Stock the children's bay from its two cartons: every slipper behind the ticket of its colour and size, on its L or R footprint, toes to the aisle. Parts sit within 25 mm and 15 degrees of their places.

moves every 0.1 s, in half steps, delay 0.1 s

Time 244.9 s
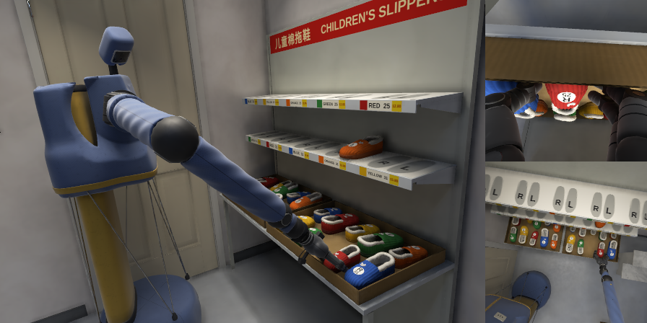C514 R572671509561574527459500591082t500447677i515551678m485551678e452528445

hold
Rt500504500i500496500m500496500
Rt500512500i500488500m500488500
Rt500512500m500488500
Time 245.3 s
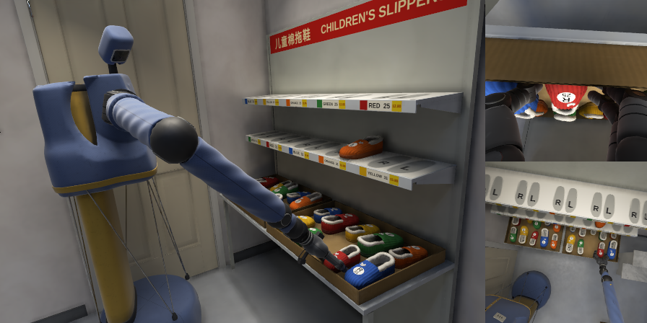C514 R572671509561574528459500591075t500451677i515549678m485548678e452529445

Rt500512500i500488500m500488500
Rt500501500i500498500m500499500
Rt500507499i500496500m500495499
Rt500514497i500491499m500490498
Rt500520495i500486497m500485497
R500494500
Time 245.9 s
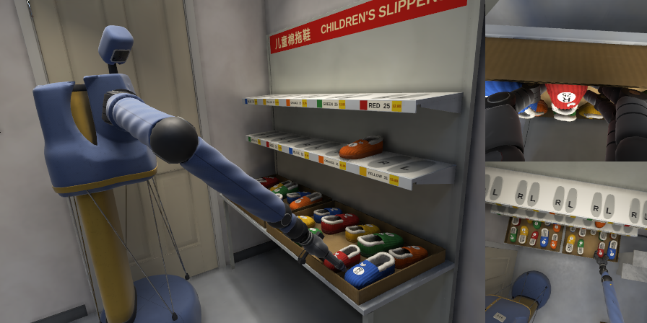C514 R572671509561574528459500591063t500457676i515543678m485543678e452529445

R500484500t500519496i500485497m500484497
R499470502
R498448503
R498430503
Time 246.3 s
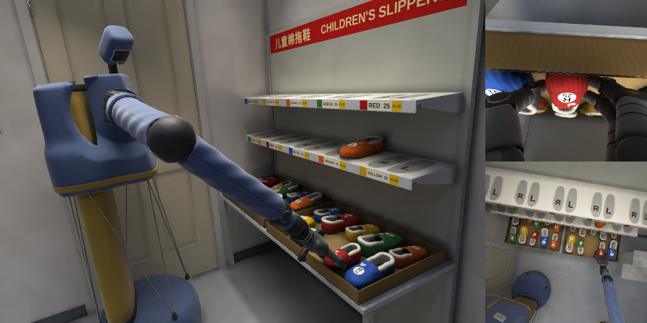C514 R572665509561574527459500591063t500458676i515543678m485543678e449527443

R497422501
R499424502
R499442502
R501460503
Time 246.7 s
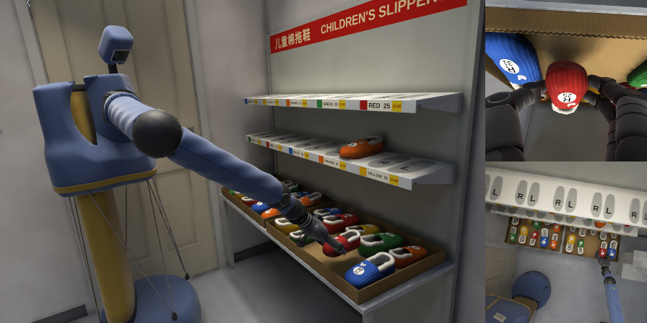C514 R572651509561574527459500591063t500458676i515543678m485543678e442522439

R499480502
R499490502
hold
hold
R499478502
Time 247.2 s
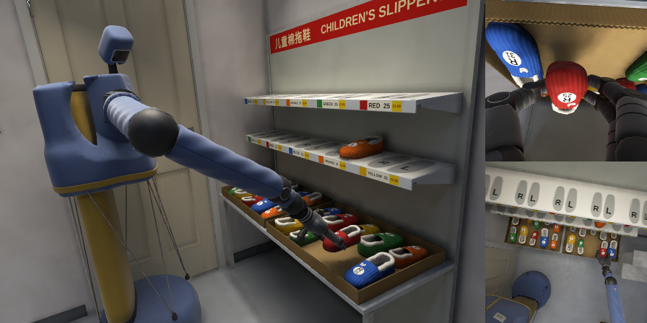C514 R572649509561574527459500591063t500458676i515543678m485543678e441522439

R499458502
R499430502
R499410502
R500394500
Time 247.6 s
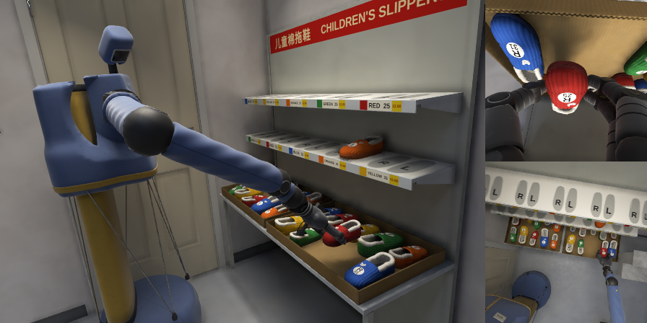C514 R572638509561574527459500591063t500458676i515543678m485543678e436519436

R502388501
R502388501
R501388503
R503386502
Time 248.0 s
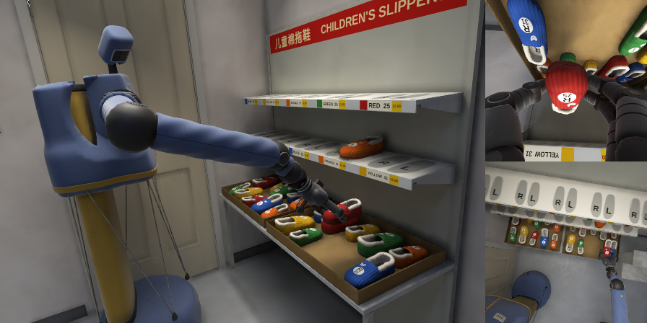C514 R573615509561574527459501591063t500458676i515543678m485543678e429515432

R502386504502498501500
R501386503
R502386501
R502386504
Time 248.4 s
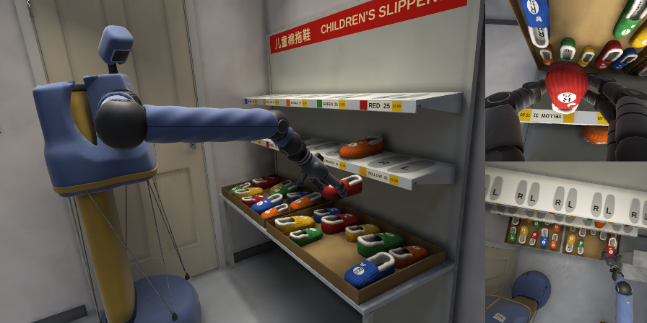C514 R573591508561574528458500591063t500458676i515543678m485543678e426513431

R502384504
R502386504
R502386504
R502386504
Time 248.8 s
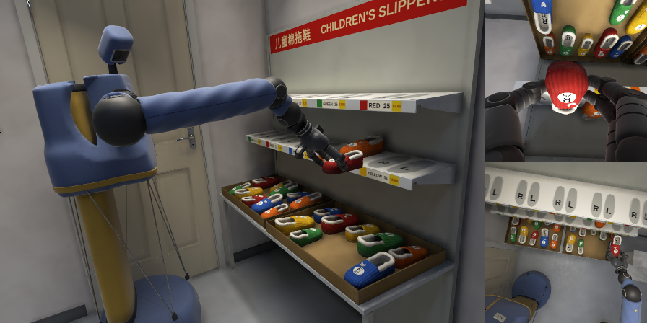C514 R574567508561574528458500591063t500458676i515543678m485543678e427511431

R501386503
R501386503
R502386504
R502386504
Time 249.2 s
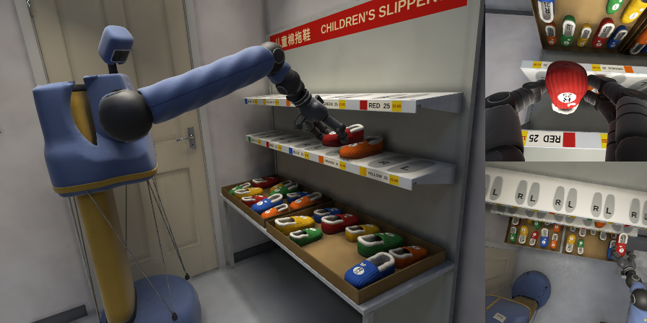C514 R574543508561574528458500591063t500458676i515543678m485543678e432508434

R502386504
R504384505500498500500e534466521
R508390506e534454521
R527394514e546448529
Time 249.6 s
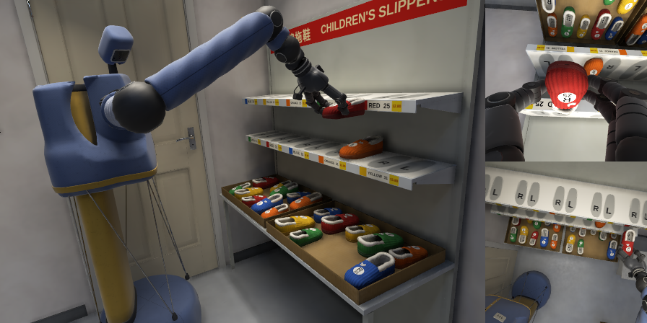C514 R575523508561574529458499591063t500458676i515543678m485543678e438504437

R550400527e562444540
R576434541e574444551
R592478549e573460553
R596506547
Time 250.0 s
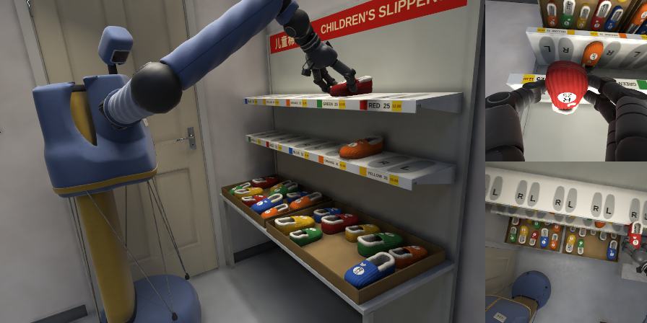C514 R587508514560575529457499590063t500458676i515543678m485543678e453492447

R596508547
R596508547
R595506549
R581512544
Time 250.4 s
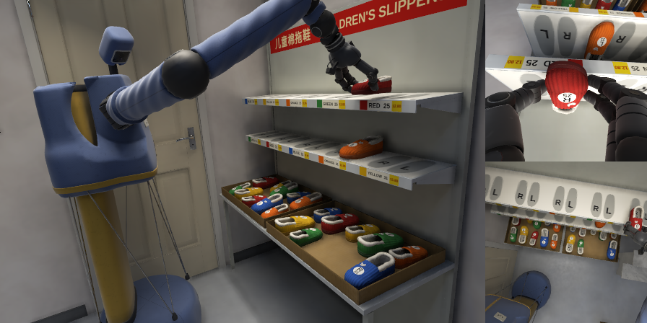C514 R608510524560575529457499590063t500458676i515543678m485543678e468487460

R563516536e544492545
R540518520499502497500
R521514512
R508512506
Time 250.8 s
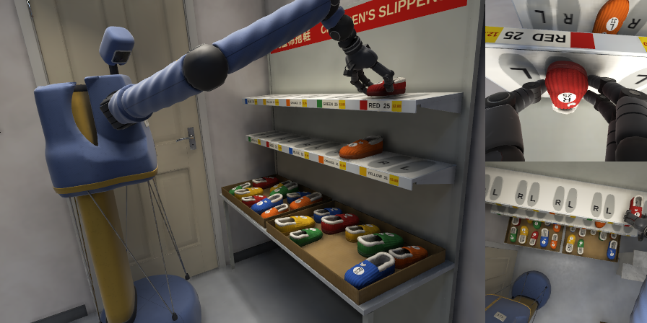C514 R621514530560575529457499590063t500458676i515543678m485543678e475486467

hold
R498500503
hold
Rt500514498i500489499m500488498
